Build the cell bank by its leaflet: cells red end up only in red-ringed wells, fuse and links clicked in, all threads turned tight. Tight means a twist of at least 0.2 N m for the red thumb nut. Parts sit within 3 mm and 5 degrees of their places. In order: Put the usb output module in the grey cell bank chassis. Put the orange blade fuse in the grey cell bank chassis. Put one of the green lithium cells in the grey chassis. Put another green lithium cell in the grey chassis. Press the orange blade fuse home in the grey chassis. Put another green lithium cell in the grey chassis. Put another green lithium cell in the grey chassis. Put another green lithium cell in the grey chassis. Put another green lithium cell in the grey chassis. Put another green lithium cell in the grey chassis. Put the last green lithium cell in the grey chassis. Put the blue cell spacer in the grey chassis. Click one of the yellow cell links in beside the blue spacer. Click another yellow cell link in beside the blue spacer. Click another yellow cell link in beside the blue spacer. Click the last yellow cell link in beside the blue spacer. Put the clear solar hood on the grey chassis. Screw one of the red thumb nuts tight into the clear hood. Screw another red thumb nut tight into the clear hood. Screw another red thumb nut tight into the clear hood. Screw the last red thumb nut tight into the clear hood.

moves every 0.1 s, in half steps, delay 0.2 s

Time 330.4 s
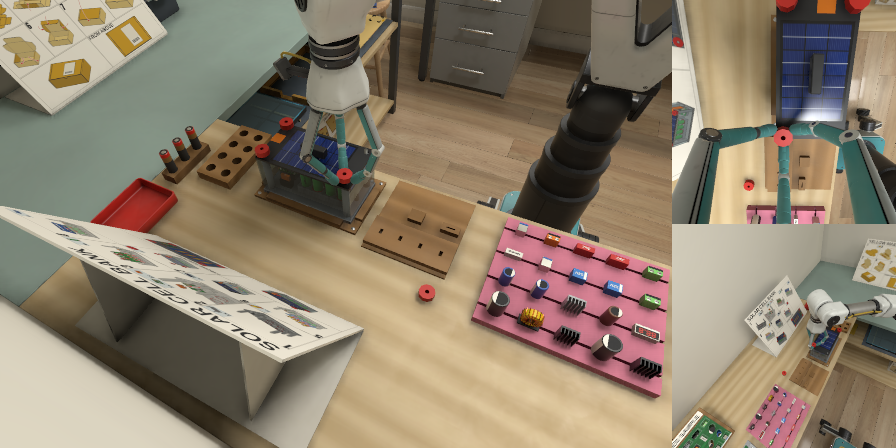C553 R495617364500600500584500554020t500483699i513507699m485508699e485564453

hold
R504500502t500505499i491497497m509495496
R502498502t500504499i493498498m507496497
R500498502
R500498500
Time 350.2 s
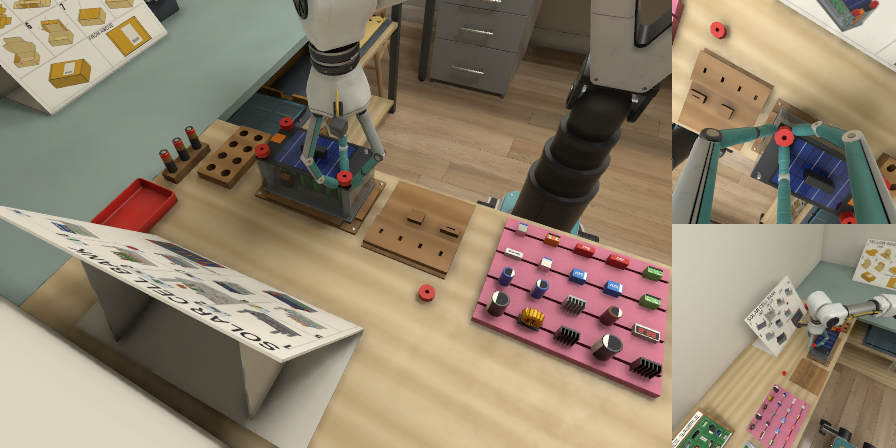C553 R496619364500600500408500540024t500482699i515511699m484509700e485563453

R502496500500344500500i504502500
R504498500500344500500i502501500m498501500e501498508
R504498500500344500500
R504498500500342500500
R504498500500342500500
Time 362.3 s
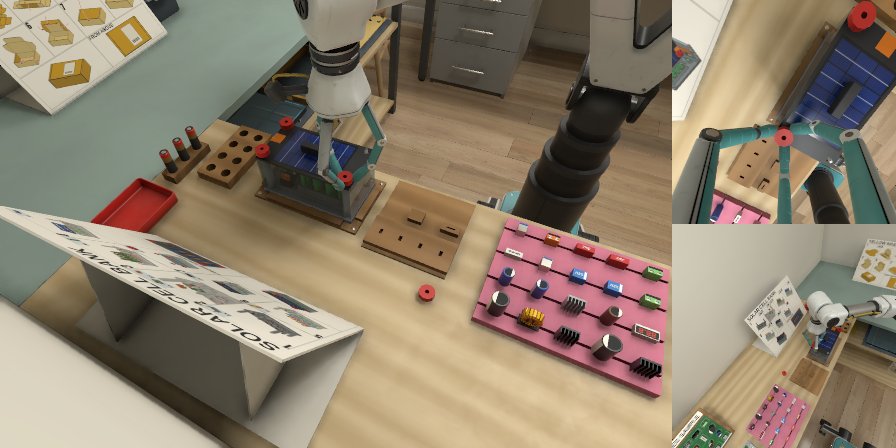C553 R496619364500600500555500584020t500484698i515507699m486509699e485564453

R504498500500658500500t500516494i475489489m522486490
R504498500500656500500
R502498500500656500500i475490490
R502496500500658500500t500516495
R502498500502658500500
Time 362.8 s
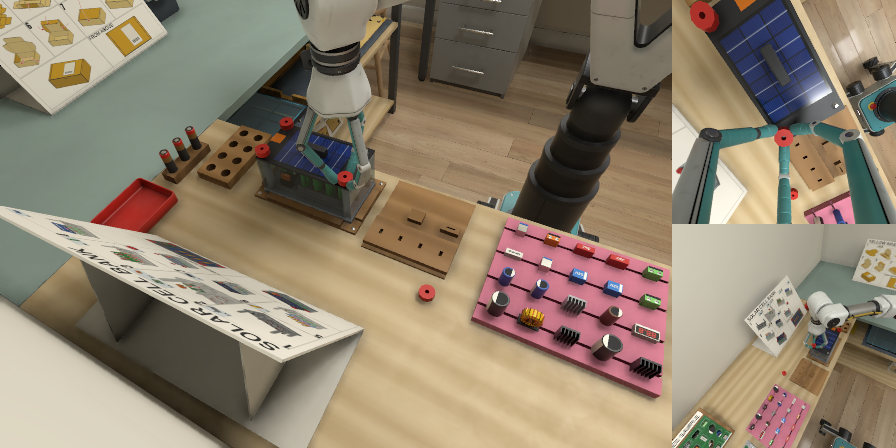C553 R496619364500600500599500490019t500484698i514507699m486508698e486564454

R502498500502658500500e500496500
R502498500500658500500
R502498500500658500500
R502498500500658500500
R502498500500658500500
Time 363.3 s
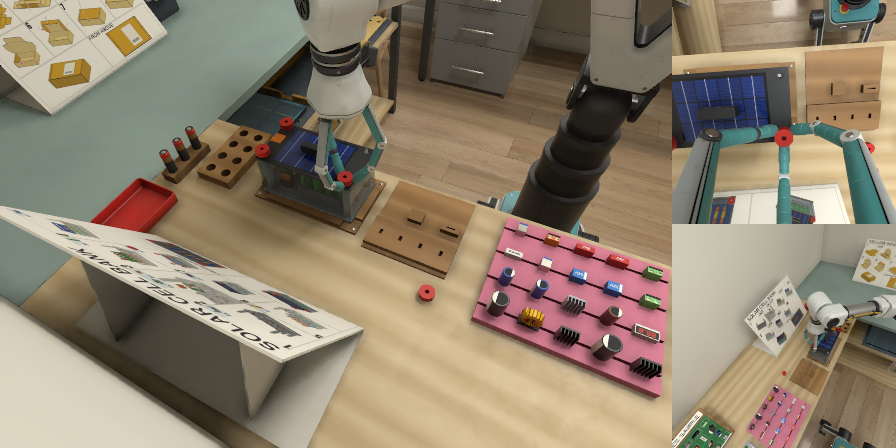C553 R496620364500600500537500407019t500484698i514507699m486508698e486564454

R502498500500656500500
R502498500500656500500e501496506
R502498500500640500500
R502498502500608500500t500509498i482496494m515489494
R504498502500580500500i480497494m514488494
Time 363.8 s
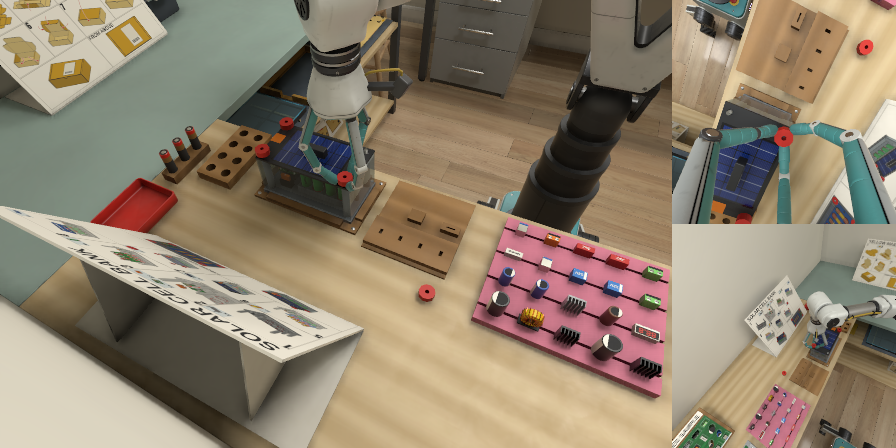C553 R496620364500600500435500424019t500484698i514507699m487509698e486564454

R504498502500560500500t500510497i479497493m515487493
R504498500500554500500t500513496i476495491m517485492
R504498500500550500500t500515495i474492490m520484491
R504498500500550500500t500516494i475489489m520483490
R504498500500550500500
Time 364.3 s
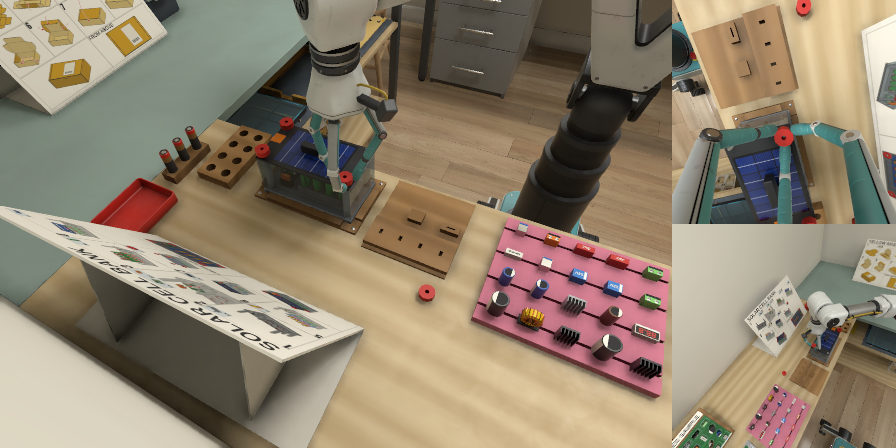C553 R495620364500600500403500475019t500484698i513509699m488509698e486563454

R504498500500550500500i475489490
R504498500500550500500t500515495m518481491
R504496500500542500500
R504496500500528500500
hold
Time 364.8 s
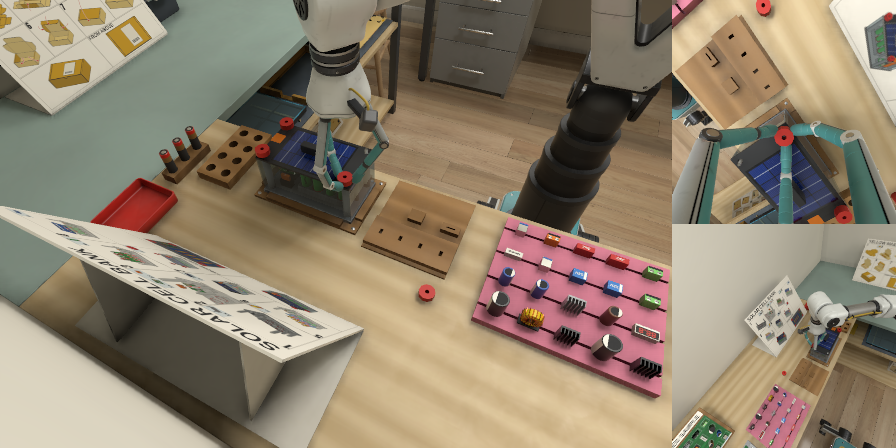C553 R496620364500600500400500509019t500484698i514508699m489510698e486564454

Ri473491489m516479491
hold
hold
R504498500500516500500
R504498500502532500500m515478491
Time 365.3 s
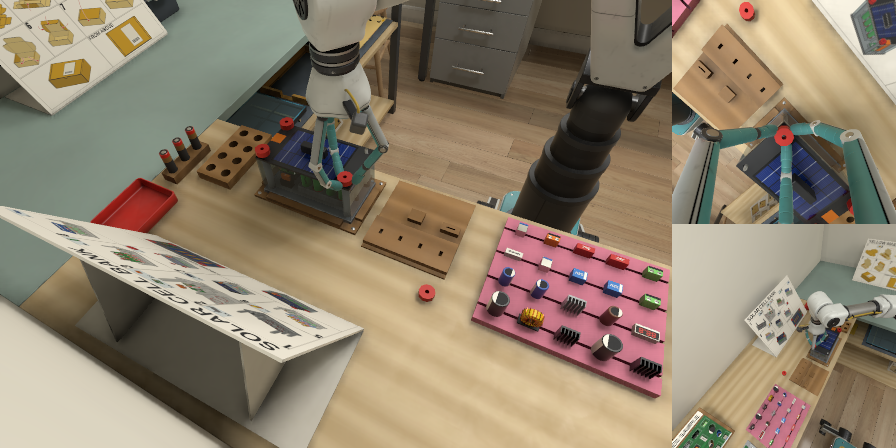C553 R496620364501600500402501521019t500484698i514508699m489510698e486564454

R504498499502544500500
R504498499500550500500i472492489m514477491
R504498500500552502500
R504498500500552502500
R504498500500552500500i472494489m513475491e500496502
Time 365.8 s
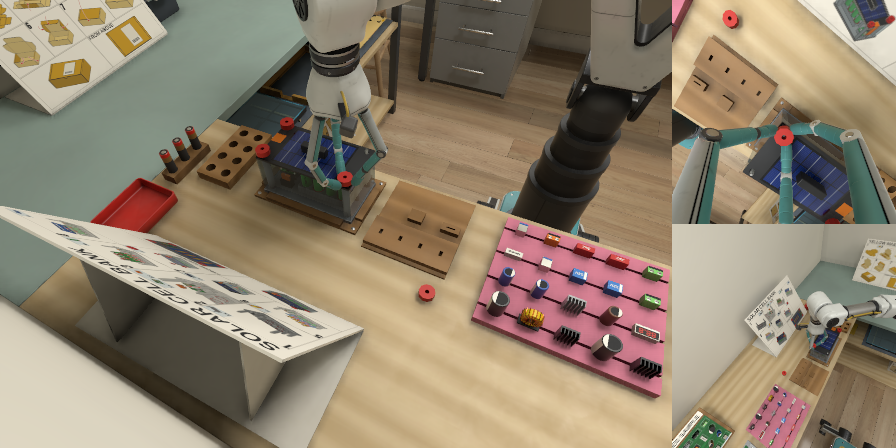C553 R496620364501600500408500539019t500484698i514507699m489510698e486564453

R502498500500548500500
R502498500500536500500t501516495i470497489m511472491
Rt501516495i469499489
hold
Rt501518494i475502492m513471490
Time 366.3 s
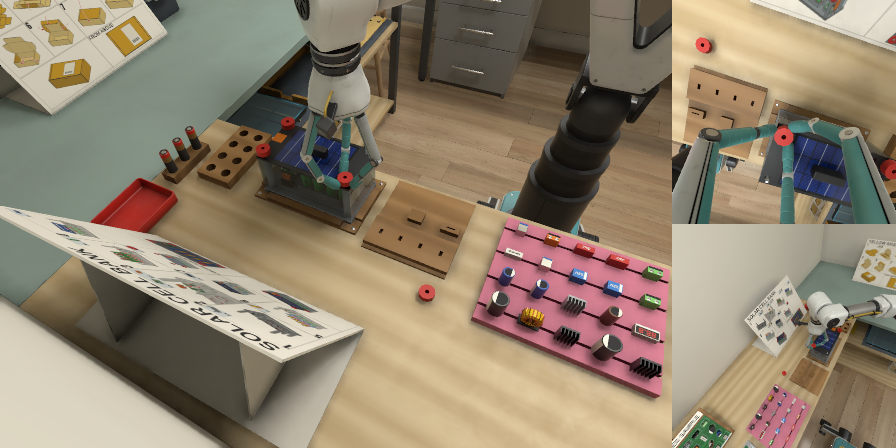C553 R496620364500600500425500566019t500483698i515504699m491512698e485563454

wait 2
Rt500509497i488499496m509489496
Rt500499500i500499500m500500501
Ri501500500m499500500
Rt500498500i500501500m498500500
Rt500498500i500502500m497500500
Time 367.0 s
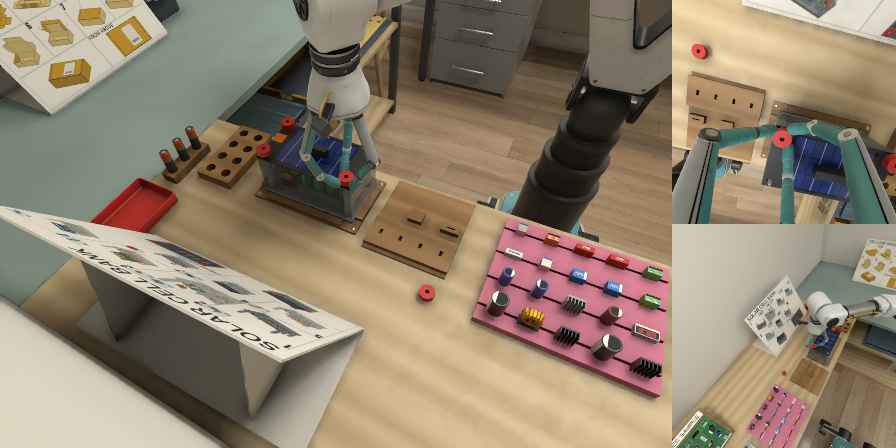C553 R495620364500600500428500570019t500482698i513504698m490513698e485563453

Rt500498500i501502499m496500500
Rt500495500i506506500m491500501
Rt500496501i507507501m489499501
Ri505506501m489499501
Ri502503501m491499501
R504492500m493499501
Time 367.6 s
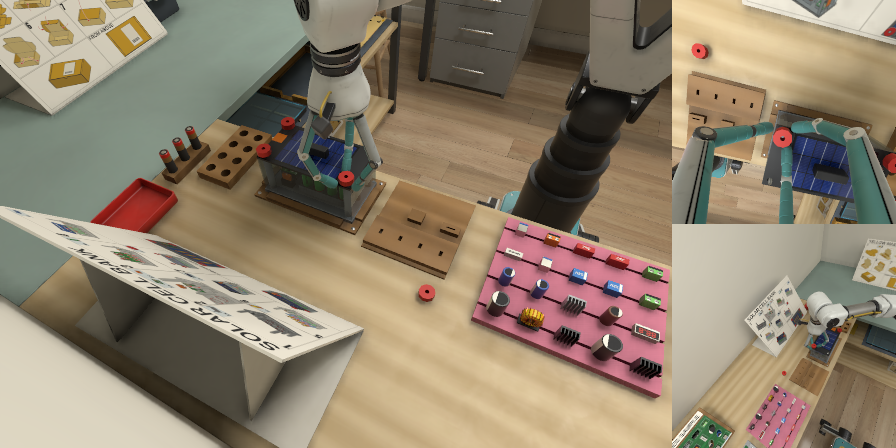C553 R496620364500600500428500570032t500476699i519509698m483513699e485563454

R504480500
R511466489500488500500
R526456469500468500500m504501500
R543458449500436500500m505501500
R553470434500406500500
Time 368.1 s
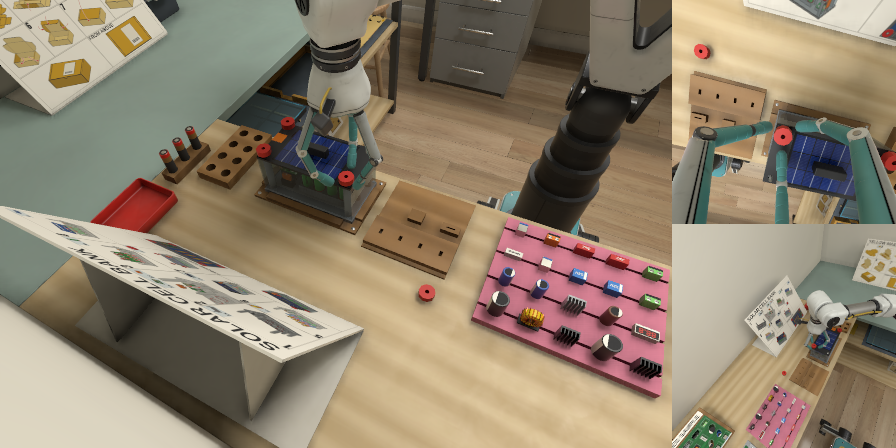C553 R496617364500600500427500569040t500476700i522512699m473512700e485563453

R560484427500384500500e496502417
R562496423500374500500e501502411
R562506423500368500500e502506416
R562512423500366500500
R562520425500366500500
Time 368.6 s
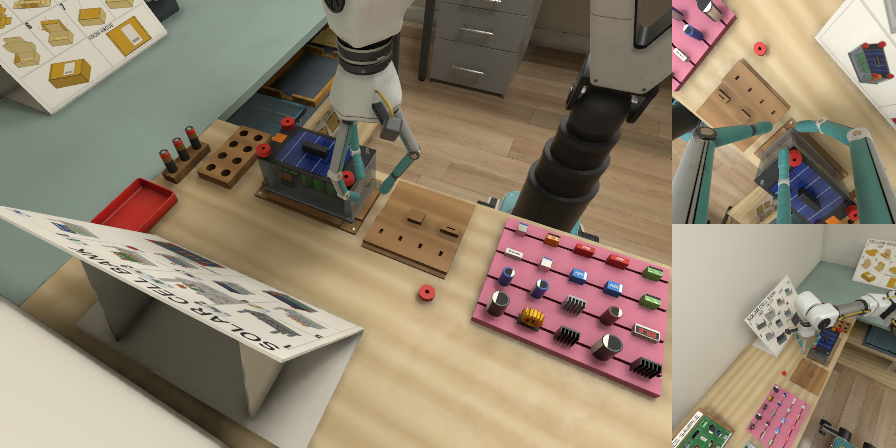C553 R505612351500600500401500514037t500476700i522512699m478513700e484563437

R560526425498366500500
R557534429498366500500
R557540433498366500500e517524432
R552552438500366500500e518526438
R547562445500366500500e517526448
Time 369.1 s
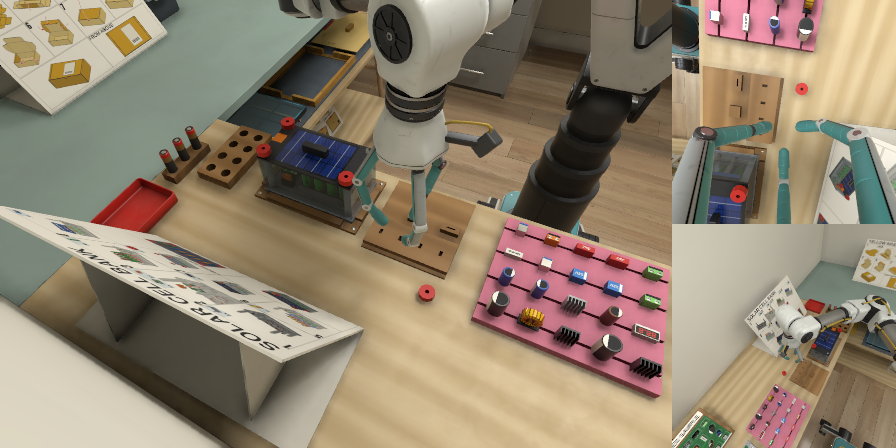C553 R517617336500600500430500429037t500476700i522512699m478513700e486566419

R538570456500382500500e515534462
R526574469498408500500
R516562482498440500500
R509538493498468500500
hold
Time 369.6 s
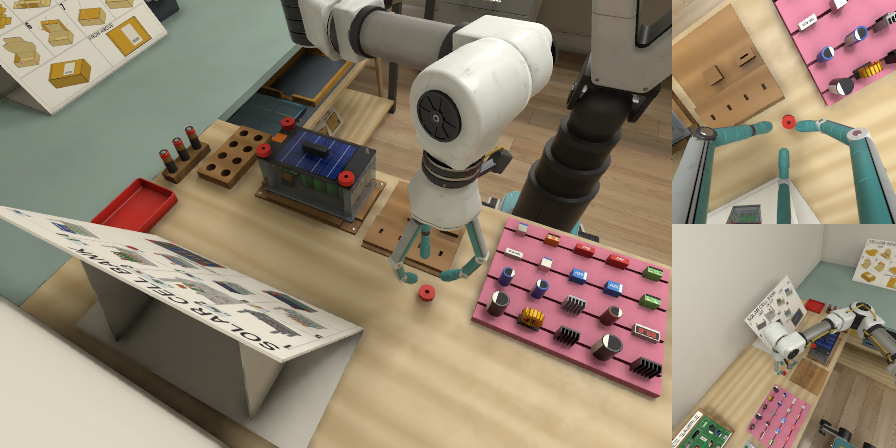C553 R525630325500600501508501400037t500476700i522512699m478513700e490571408

hold
hold
hold
R502522500m501499500
R504544500
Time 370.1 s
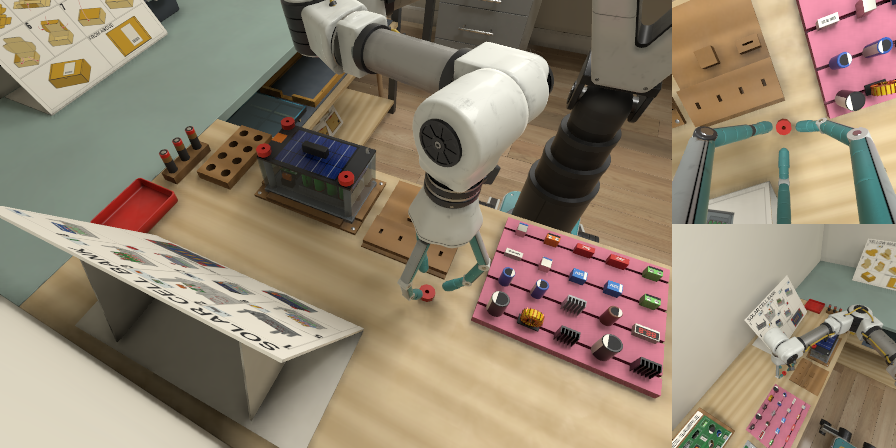C553 R526635324500600500522500402037t500476700i522512699m478513700e490574408

R504552502
R504542500
R502524500
hold
hold
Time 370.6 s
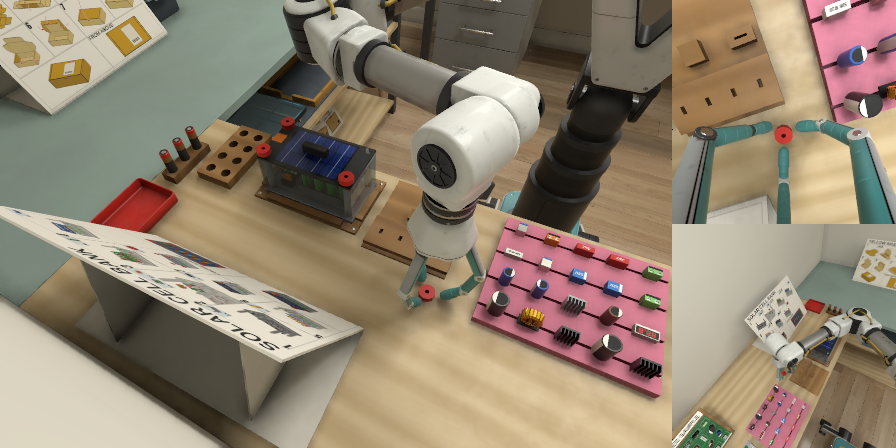C553 R526643324500600500522500402036t500476700i522512699m479512700e490577408

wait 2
Rt500503500i498499500m503499500
Rt500505500i496498500m505498500
Rt500505500i496498500
Rt500505500i496498500m504497500
Rt500504500i496498500m503498500
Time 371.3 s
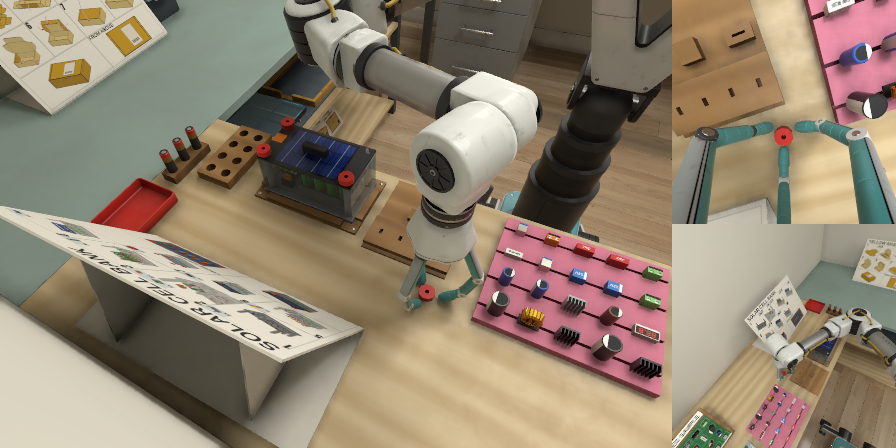C553 R526644324500600500522500402032t500478700i520511699m481511700e490578408

Rt500502499i498499499m502498499
Rt500506498i493496498m507496497
Rm508495497
Rm507496498
R504488502i494496498
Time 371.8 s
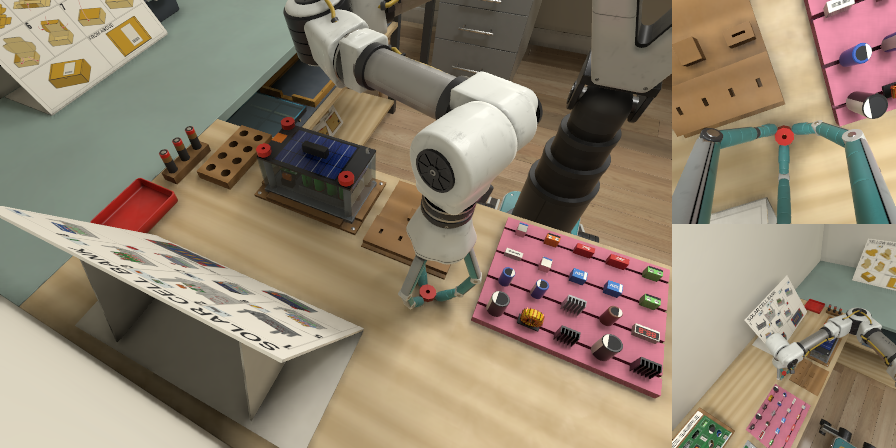C553 R526644324500600500522500402022t500483699i516509699m485509699e490578408

R502476502500498500500i493496498
R501452504500490500500
R499428510500476500500m507495498
R492402529500444500500t500506499
R485386553500414500500t500506498i493495497e481444542
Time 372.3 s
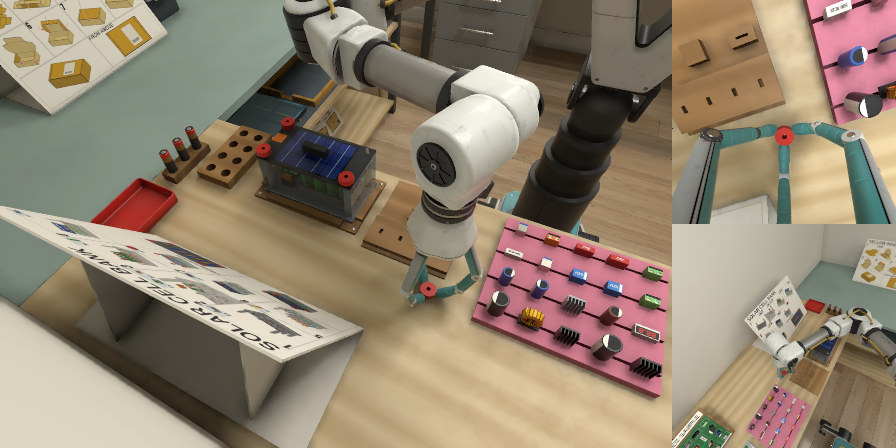C553 R526641324500600500523500403021t500484699i515509699m486508699e490577408

R476382582500390500500m508495497
R469392603502376500500i492495497m509495497
R463410622502370500500t500507498i491494497
R459426634502368500500
R456444642502368500500m509494497
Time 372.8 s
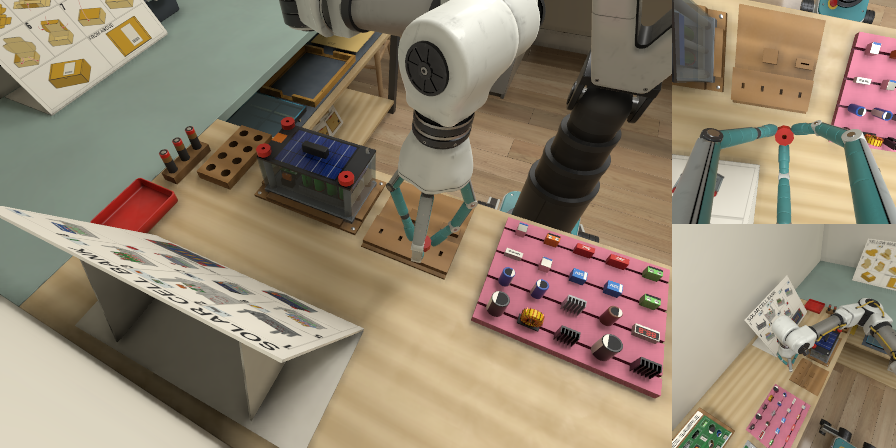C553 R522620335500600499572499431021t500484699i515509699m486508699e486567418

R456458646502370500500
R454476645502374500500
R456490642502382500500
R465506619502410500500
R475516588502440500500
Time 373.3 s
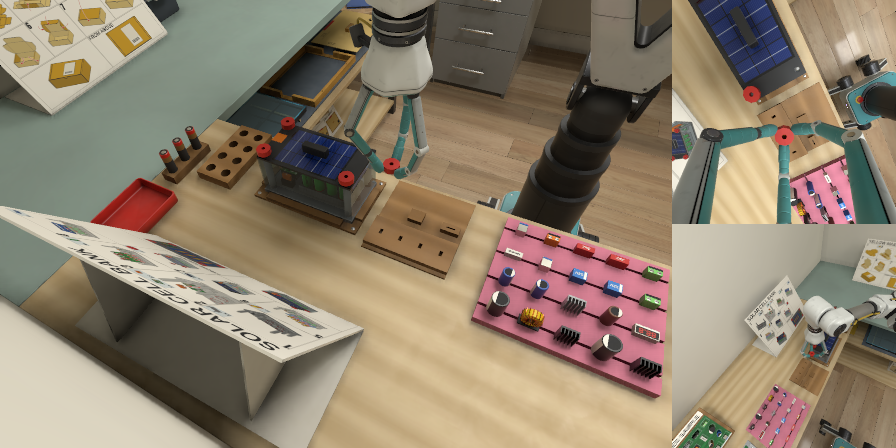C553 R513609363500600499599500514021t500484699i515509699m486508699e485563446

R487516553502468500500
hold
hold
hold
hold
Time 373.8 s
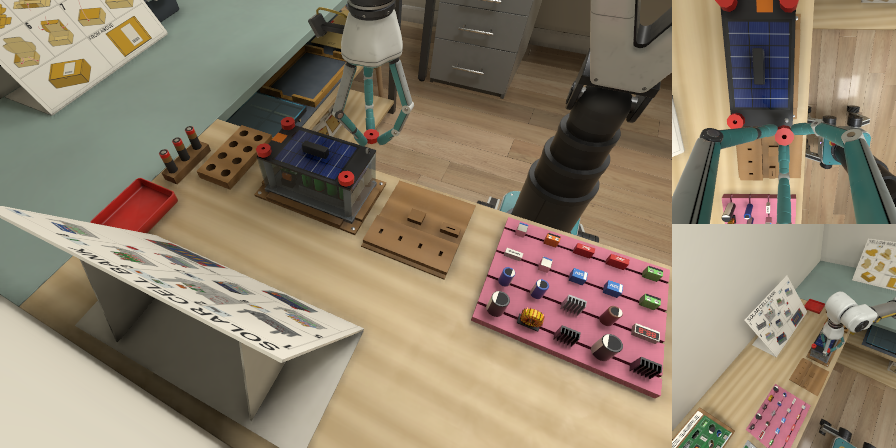C553 R507612380500600500584500554021t500484699i515509699m486508699e489561467

hold
R500510504
R495520505
R495530507
R495530507
R498522504
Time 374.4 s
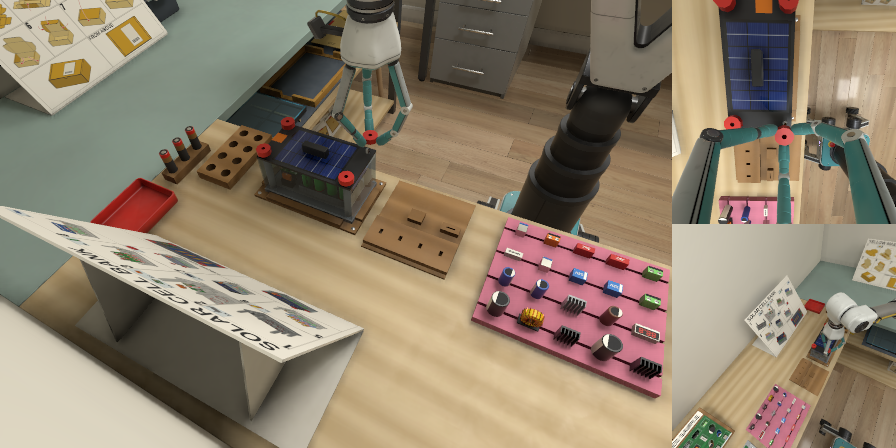C553 R507613381500600500584500554021t500484699i515509699m486508699e489561468

hold
R502504498
R504500500
hold
R506500503
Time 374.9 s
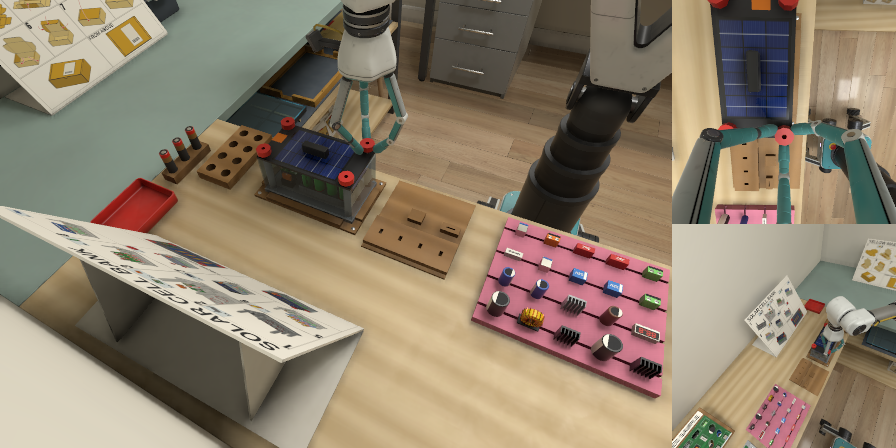C553 R506618381500600500584500554020t500484699i515509699m486508699e489562469

R504500502
R501498504
R500498502
R500498500
R502502500
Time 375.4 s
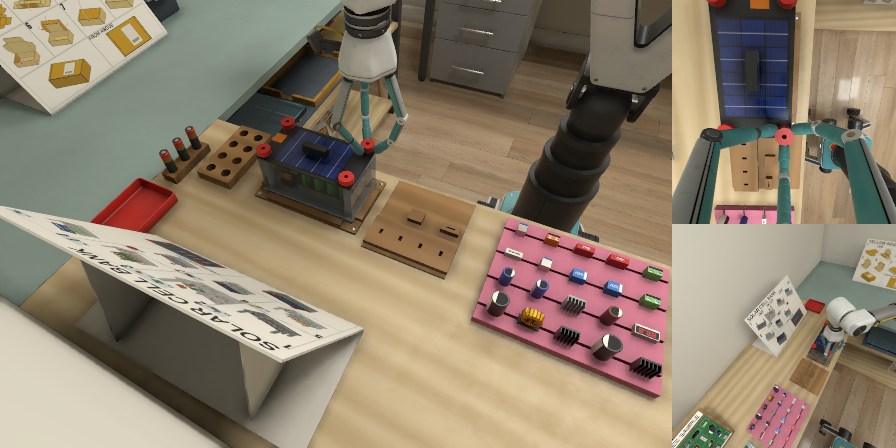C553 R506618381500600500584500554021t500484699i515509699m486508699e490562470

R504504500
hold
hold
R502502500500546500500t500508497i489493496m511492495
R502502500500592500500t500512496i485491494m515490493
